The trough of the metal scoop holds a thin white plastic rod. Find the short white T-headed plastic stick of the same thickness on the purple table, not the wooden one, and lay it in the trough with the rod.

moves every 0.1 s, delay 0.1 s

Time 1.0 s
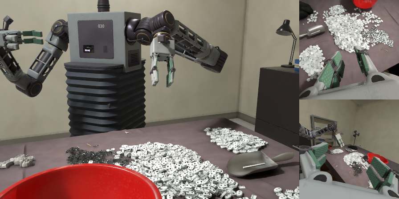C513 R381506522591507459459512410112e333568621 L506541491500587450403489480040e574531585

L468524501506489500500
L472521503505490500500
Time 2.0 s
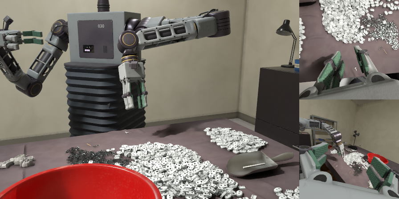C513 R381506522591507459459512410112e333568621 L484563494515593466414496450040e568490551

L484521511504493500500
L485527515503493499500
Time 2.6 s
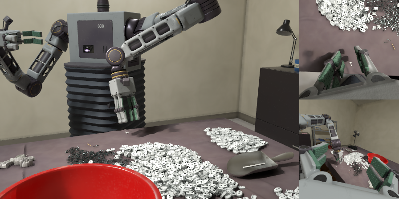C513 R381506522591507459459512410112e333568621 L477578501520594474420501440040e552474536

hold
hold
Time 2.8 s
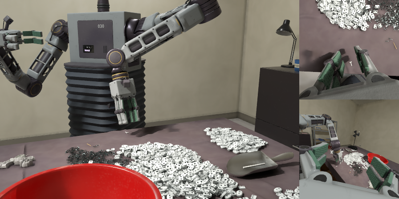C513 R381506522591507459459512410112e333568621 L477579502520594474420500439040e551475536

hold
hold
hold
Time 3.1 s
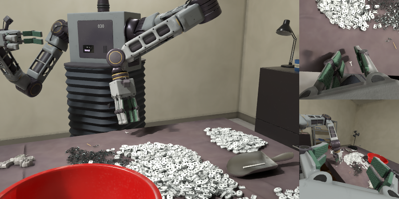C513 R381506522591507459459512410112e333568621 L477579502520594474420500440040e552475536

L500497502
hold
hold
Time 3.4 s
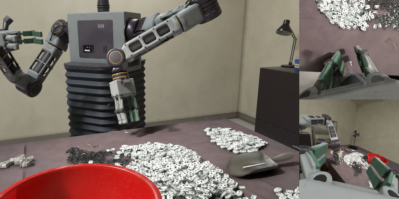C513 R381506522591507459459512410112e333568621 L477578502520594474420500440040e552475536

hold
L501505503500500500481
L501513505501499500500
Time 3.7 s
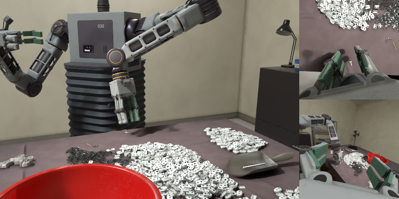C513 R381506522591507459459512410112e333568621 L477578502520594474420500440040e552475536

L502517506
L501517505
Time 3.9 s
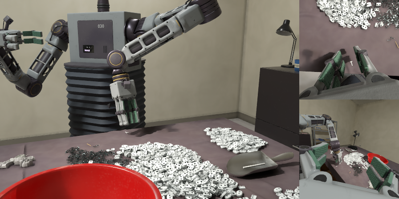C513 R381506522591507459459512410112e333568621 L477581503520595474421500439030e551475535

L501515504
L500512502
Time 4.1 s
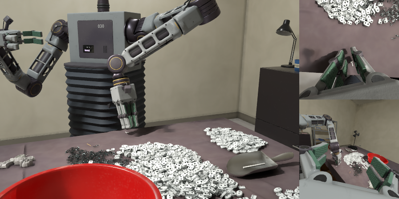C513 R381506522591507459459512410112e333568621 L478585504520595475421501439021e550476534

L500508501
L500505501
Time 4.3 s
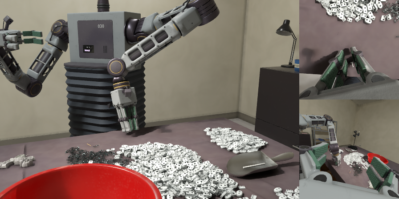C513 R381506522591507459459512410112e333568621 L478588504520595475421501439021e548476532

hold
hold
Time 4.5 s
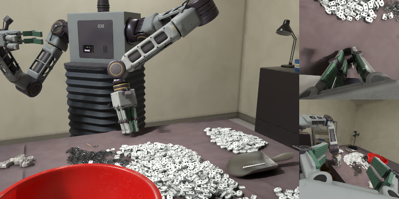C513 R381506522591507459459512410112e333568621 L478589504520595475421501439021e548477532

L500500501500500500490
L499500501500500500490
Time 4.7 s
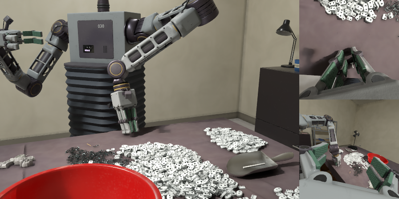C513 R381506522591507459459512410112e333568621 L478589504520595475421501439021e548477532

L499500501499500500490
L500500501499500500495
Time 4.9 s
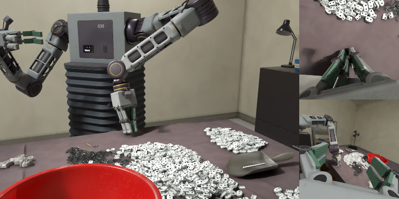C513 R381506522591507459459512410112e333568621 L478590504520595475421501439010e547477532

hold
L500500501
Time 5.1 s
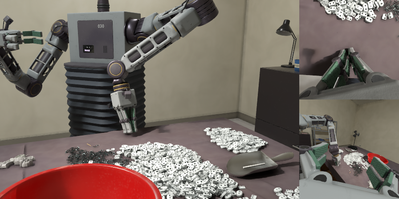C513 R381506522591507459459512410112e333568621 L478590504520595474421500439008e547477531

L500497501
L500492501
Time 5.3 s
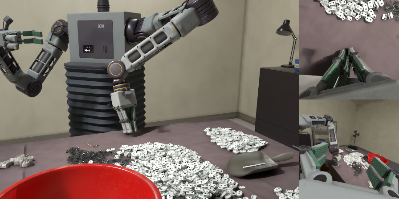C513 R381506522591507459459512410112e333568621 L478590504520595474421500439008e547477531

L500485501
L500478501
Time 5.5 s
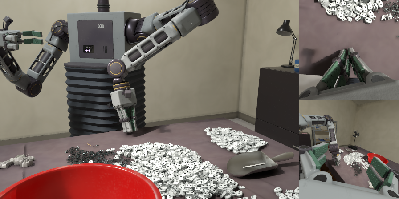C513 R381506522591507459459512410112e333568621 L478588504520595474421500439008e548476532

L500477501
L500480502
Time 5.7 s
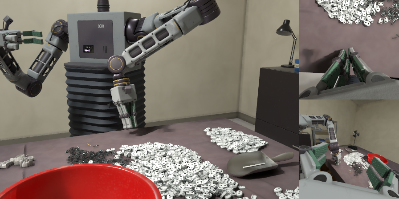C513 R381506522591507459459512410112e333568621 L478583504520595474421500439008e550476534

L500487501
hold
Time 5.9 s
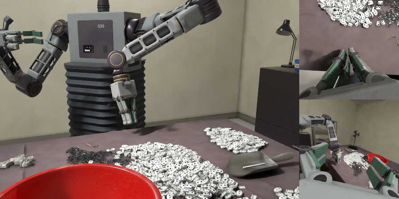C513 R381506522591507459459512410112e333568621 L478580504520595474421500439008e552475536

L500497500
L500498501
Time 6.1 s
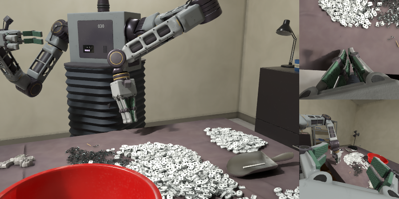C513 R381506522591507459459512410112e333568621 L478579504520595474421500439008e552475536

hold
L504495498500501500500e504505503
L510490492501503500500
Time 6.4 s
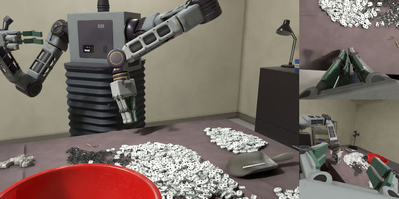C513 R381506522591507459459512410112e333568621 L478579504520595474421500439008e552475536

L517486487501506501500
L522486483501509501500
